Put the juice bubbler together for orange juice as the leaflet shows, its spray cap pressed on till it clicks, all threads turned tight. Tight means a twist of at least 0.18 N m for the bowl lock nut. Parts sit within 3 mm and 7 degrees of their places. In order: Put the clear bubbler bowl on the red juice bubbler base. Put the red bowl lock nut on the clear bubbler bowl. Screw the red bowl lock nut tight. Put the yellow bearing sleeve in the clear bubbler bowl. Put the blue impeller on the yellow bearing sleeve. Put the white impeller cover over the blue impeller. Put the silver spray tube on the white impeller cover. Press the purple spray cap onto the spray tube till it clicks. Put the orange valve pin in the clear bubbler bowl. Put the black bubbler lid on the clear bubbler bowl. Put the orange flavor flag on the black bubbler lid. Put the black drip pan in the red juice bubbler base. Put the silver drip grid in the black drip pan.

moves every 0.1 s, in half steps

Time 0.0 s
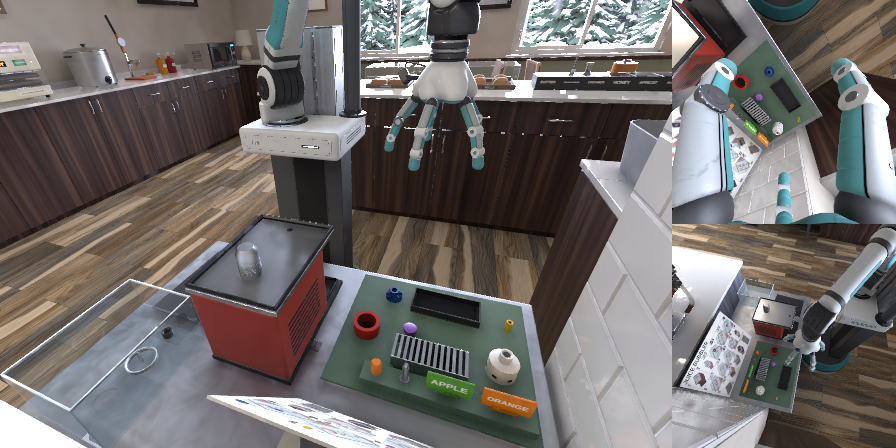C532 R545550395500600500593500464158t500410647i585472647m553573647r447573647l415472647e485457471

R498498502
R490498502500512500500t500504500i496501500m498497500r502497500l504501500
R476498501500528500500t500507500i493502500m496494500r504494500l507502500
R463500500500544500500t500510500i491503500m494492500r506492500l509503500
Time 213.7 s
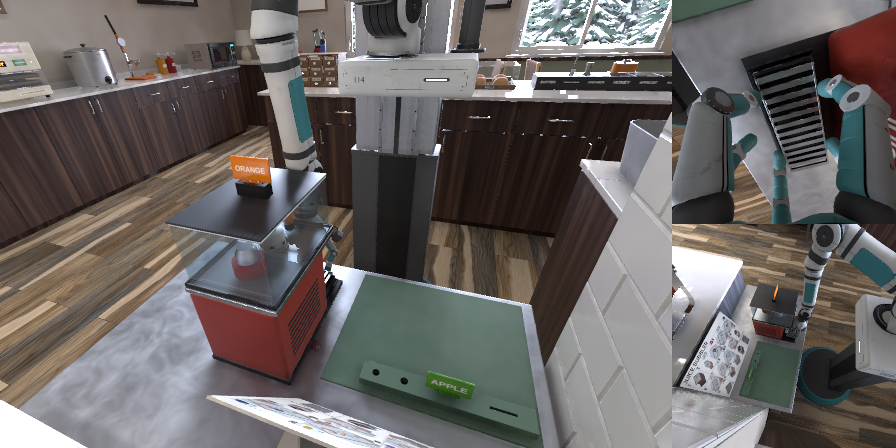C532 R475632410494599485400494501104t500438648i568479648m542556648r468535648l448483649e477469418

Rt500468498i513493499m508513498r475542498
Rt500487498i506496499r488526496
Ri502499499m501502499r499508498
Rt500501500r503499500
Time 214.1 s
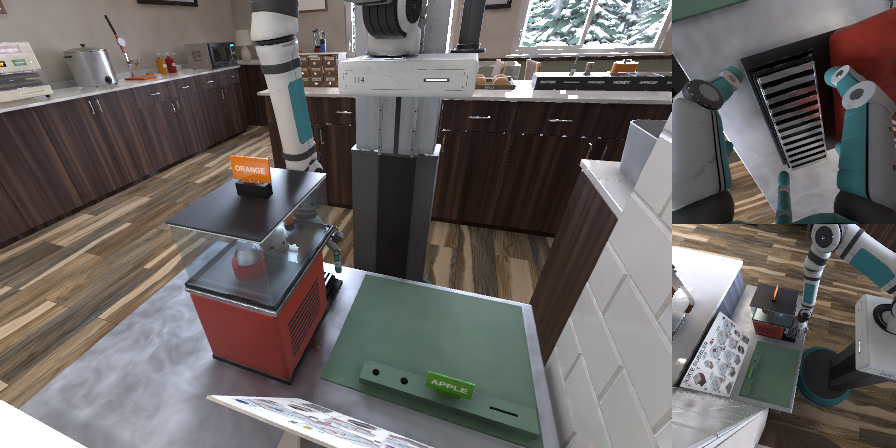C532 R475633410494599485400494501148t500418646i577475646m548566646r451568646l423475647e477469418

hold
Rr501498501
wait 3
R500496502
R500490502496500501500
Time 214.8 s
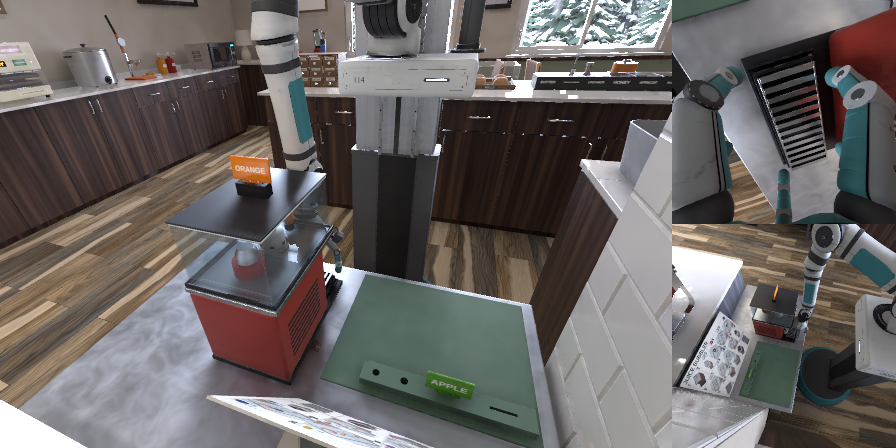C532 R475633410494599485400494501146t500419646i577475646m548565646r452566647l423475647e477469418

R501482506492500502500
R505476513490500502500
R509474521492500502500
R519476531
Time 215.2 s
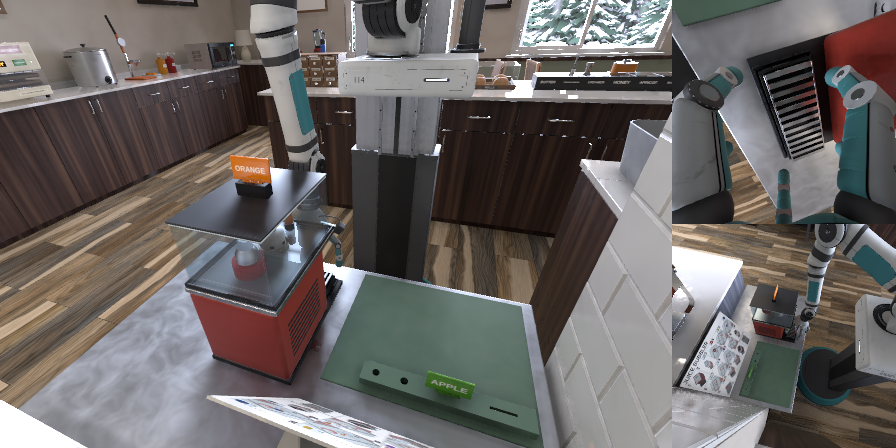C532 R476628413493597479400493502146t500419646i578475646m548565646r452566647l423475647e475466421

R533476536498500502500
R551476519
R569478499
R579478486
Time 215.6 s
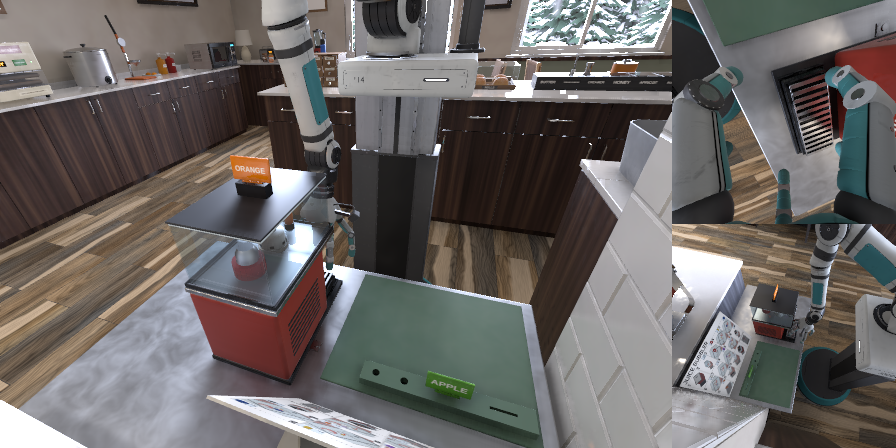C532 R486623416491597478400492502146t500419646i578475646m548566646r452566647l423475647e481462417

R578478482
R578478482
R578478480
R578478480
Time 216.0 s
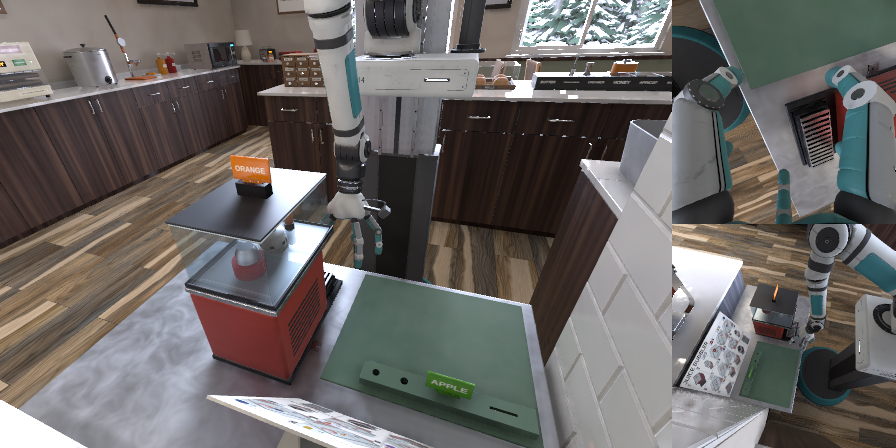C532 R503619411491597479400491502146t500419646i578475646m548566646r452566647l423475647e500458406

R574480483500500498500
R559484487
R539488491
R518494498
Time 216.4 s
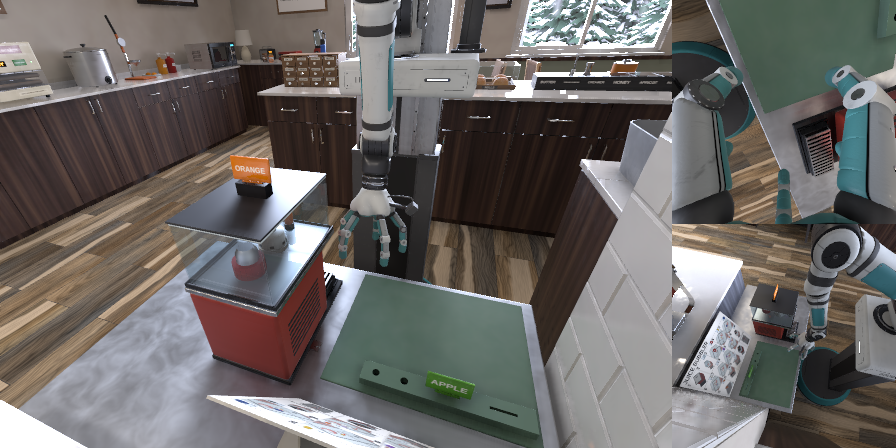C532 R516615408492597479400492502146t500419646i578475646m548566646r452566647l423475647e517455402

R504498501
hold
hold
hold
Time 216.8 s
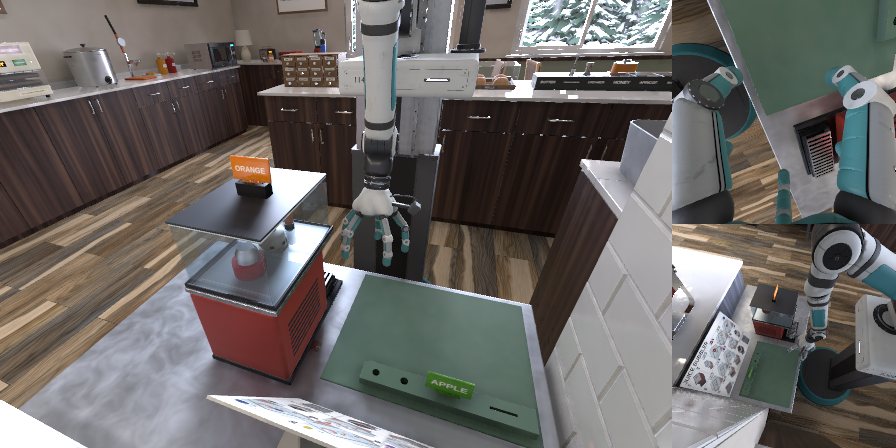C532 R517615408492597479400492502146t500419646i578475646m548566646r452566647l423475647e518455402

hold
hold
hold
hold
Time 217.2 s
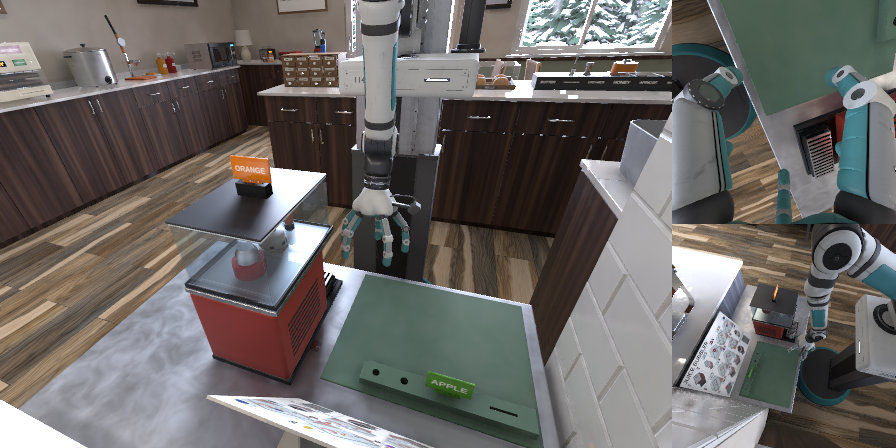C532 R517615408492597478400492502146t500419646i578475646m548566646r452566647l423475647e518455402

hold
hold
hold
hold
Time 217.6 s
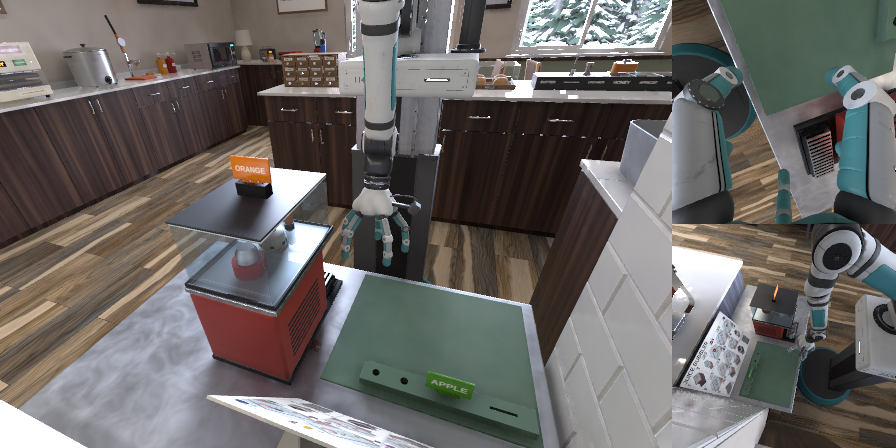C532 R517615408492597478400492502146t500419646i578475646m548566646r452566647l423475647e518455402

done
